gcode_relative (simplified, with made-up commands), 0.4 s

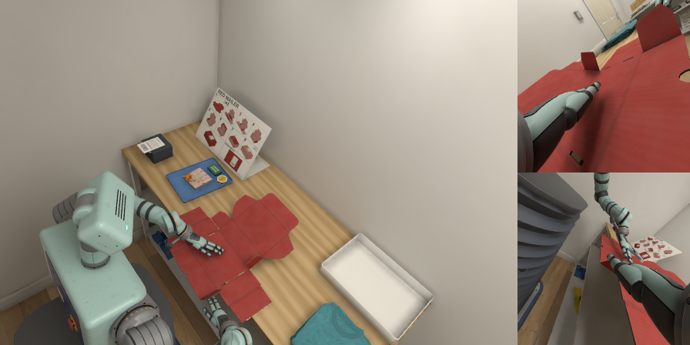R 284 -211 811, -3 19 -98, 38 91 17, 23, tips 47 87 62, 22 119 83, 3 126 90. L 409 57 778, 0 -24 -97, -72 67 -17, 25, tips 46 -87 63, 22 -121 82, 4 -129 85. Base. Camera 4 -562 2012, 52 48 -70, 75 -65 11

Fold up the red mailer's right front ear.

T1 G91 G1 X-0.6 Y49.9 Z12.2 A-5.8 B10.7 C-1.3 S23.8
T1 M100 (index) 0.3 1.1 -1.0
T2 G91 G1 X0.0 Y0.0 Z0.0 A0.0 B0.0 C0.0 S10.0
